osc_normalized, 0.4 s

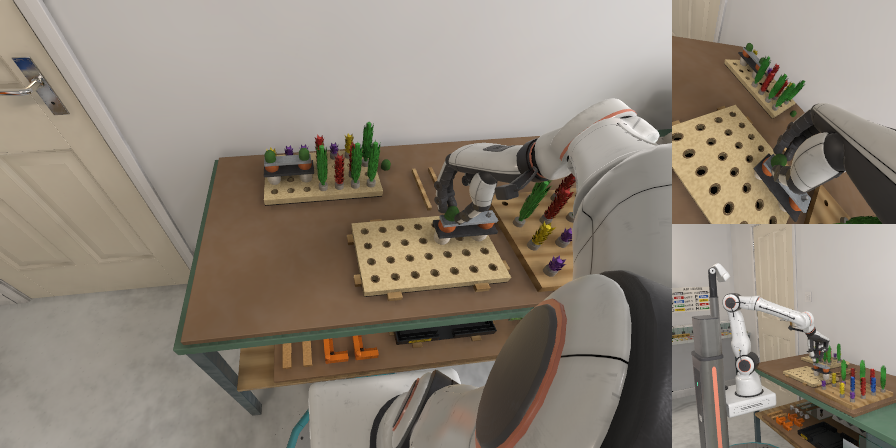R 446 -146 145, 4 2 -100, 94 35 4, 17, tips 20 46 176, 34 84 178, 8 84 177, -14 61 79, -31 59 72. Base. Camera 17 148 629, 65 -6 -76, -10 -100 0

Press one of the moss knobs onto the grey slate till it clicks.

[-0.001, 0.002, -0.054, 0.000, 0.000, 0.000, 0.99, 0.012, 0.096, -0.050, -0.011, -0.051, -0.019, -0.006, -0.051, -0.025, 0.000, 0.000, 0.000, 0.000, 0.000, 0.000, 0.000, 0.000, 0.000]
